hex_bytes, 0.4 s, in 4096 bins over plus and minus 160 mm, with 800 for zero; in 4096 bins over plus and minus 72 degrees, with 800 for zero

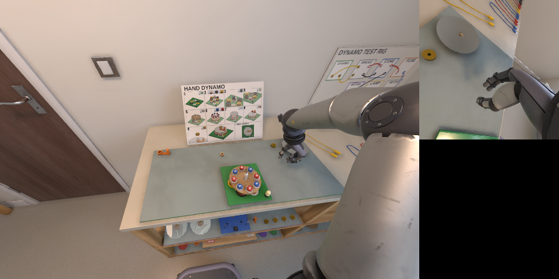R 313 458 368, -28 96 7, 93 28 -22, 24, tips 13 21 104, 19 58 106, 6 58 105, -9 34 55. Base. Camera 544, 0 69 72, 100 0 0

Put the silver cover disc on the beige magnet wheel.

B01AD57B590693CAE4B2B800800800800800800800800800800800800800800800
